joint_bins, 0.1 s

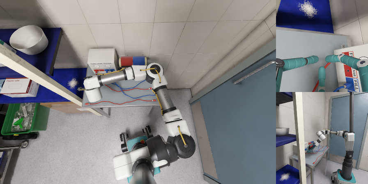R joints 101 4 -89 94 -129 79 -42, 628 212 105, 66 19 -73, 59 -73 34, 18, tips 0 -15 199, 13 7 200, -13 8 199. Torso joints 247. Base. Camera 150 -18 944, 34 -10 -93, -28 -96 0

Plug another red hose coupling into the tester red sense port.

128 132 128 136 130 122 120 25 128 128 128 128 128 128 128 128 128 128 128 128 128
